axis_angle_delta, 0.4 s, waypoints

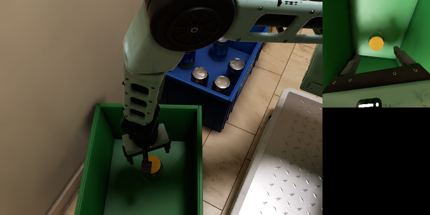R 588 148 193, 1 0 -100, 69 73 0, 96. Camera 369 382 987, 29 -42 -86, -87 -49 -5

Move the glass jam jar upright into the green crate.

position: 0.0 0.0 6.7; rotation: -0.68 0.73 -0.04 0.2
